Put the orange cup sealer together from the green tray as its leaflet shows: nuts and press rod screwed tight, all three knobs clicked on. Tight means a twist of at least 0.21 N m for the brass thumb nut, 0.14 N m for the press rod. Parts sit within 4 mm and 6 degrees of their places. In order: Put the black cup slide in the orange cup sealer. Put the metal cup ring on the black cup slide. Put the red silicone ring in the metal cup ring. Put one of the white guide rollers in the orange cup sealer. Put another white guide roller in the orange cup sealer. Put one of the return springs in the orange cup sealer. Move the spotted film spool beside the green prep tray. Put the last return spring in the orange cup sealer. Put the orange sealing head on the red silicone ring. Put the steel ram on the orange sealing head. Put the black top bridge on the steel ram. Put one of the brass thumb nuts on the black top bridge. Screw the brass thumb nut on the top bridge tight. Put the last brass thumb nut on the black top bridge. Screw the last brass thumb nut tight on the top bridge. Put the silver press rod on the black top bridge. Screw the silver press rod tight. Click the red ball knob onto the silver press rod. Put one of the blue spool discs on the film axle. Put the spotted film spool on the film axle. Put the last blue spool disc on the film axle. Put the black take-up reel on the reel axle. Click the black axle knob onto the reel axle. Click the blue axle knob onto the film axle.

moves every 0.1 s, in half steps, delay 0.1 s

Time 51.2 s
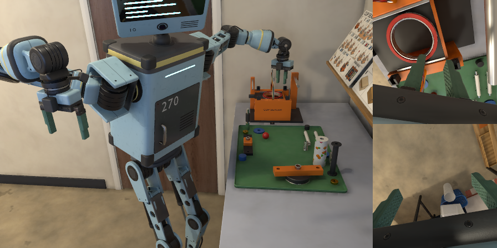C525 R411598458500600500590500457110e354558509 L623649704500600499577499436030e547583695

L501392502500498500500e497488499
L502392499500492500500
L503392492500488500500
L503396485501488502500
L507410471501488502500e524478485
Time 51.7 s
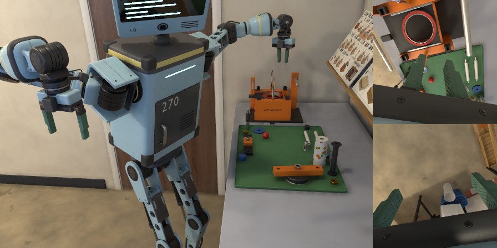C525 R411598458500600500590500457110e354558509 L623622704501600499580498440030e547579695

L514430454500488500500e523472483
L519460433500488500500e518468484
L521492412499488503500e519468481
L525510401498488501500e520482483
L526524398500488500500
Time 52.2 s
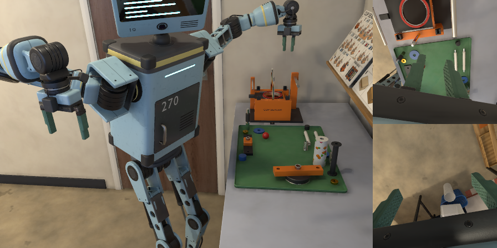C525 R411598458500600500590500457110e354558509 L627607687500600500587500451030e554571689

L527532400500486500500
L526538403500486500500
L524544404497488499500
L523548406499488498500
L523556411500488500500
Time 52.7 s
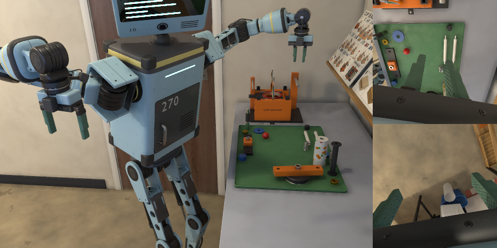C525 R411598458500600500590500457110e354558509 L634617660500600499593499462030e564582684

L523564415500488500500
L524574429500486500500
L525584444500486500500e529560465
L525594457500488500500e519546472
L524600469500488500500
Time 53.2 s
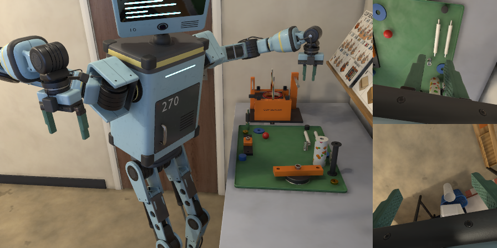C525 R411598458500600500590500457110e354558509 L640634641500600500596500473030e573599675

L523604479500488500500
L525604487499488498500
L524604490499492498500
L522604491
L523604492
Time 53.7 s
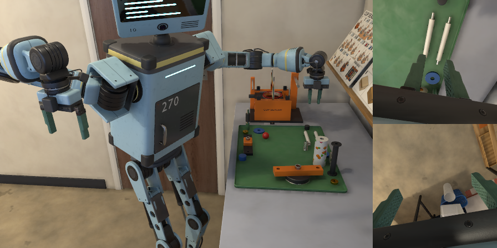C525 R411598458500600500590500457110e354558509 L647663635500600499599500483030e577612667

L525604491502500499500
L524598490
L522588491
L516570496
L508546498
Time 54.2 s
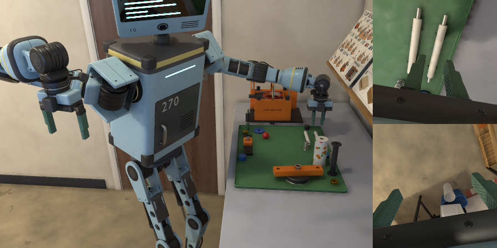C525 R411598458500600500590500457110e354558509 L653692633499600500599501484030e580625652

L503524501499502498500
hold
hold
hold
L500500500
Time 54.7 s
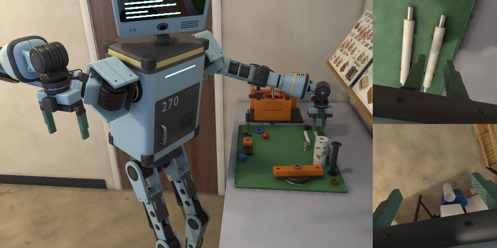C525 R411598458500600500590500457110e354558509 L654697633500600499599500483030e580627651

L501502502
L499510507502498499500
L499520512
L500532509
L500538504
L500532500
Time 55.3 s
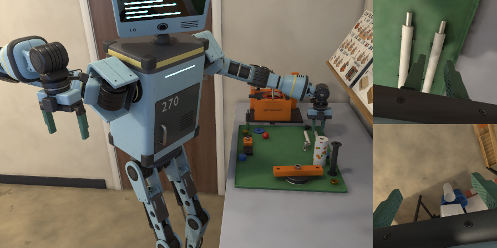C525 R411598458500600500590500457110e354558509 L654702635500600500599500484030e580629648

L500522500
L502512499
L500504500
hold
L498500501500500500477
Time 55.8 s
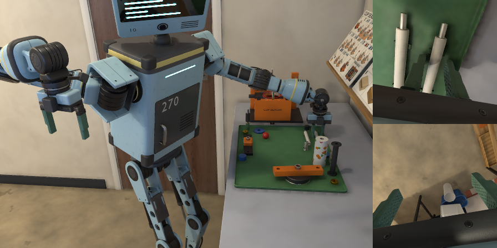C525 R411598458500600500590500457110e354558509 L654706635500600500599500484030e580630646

L500500500
hold
hold
hold
hold
L500482500
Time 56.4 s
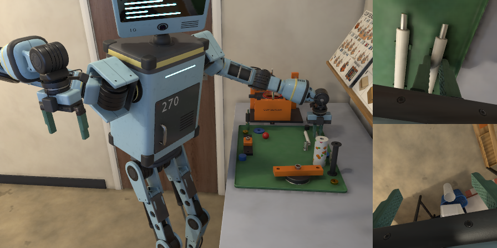C525 R411598458500600500590500457110e354558509 L654706635500600500599500484015e580630646

L501460502
L498432510
L493412517
L490402532
L487402545
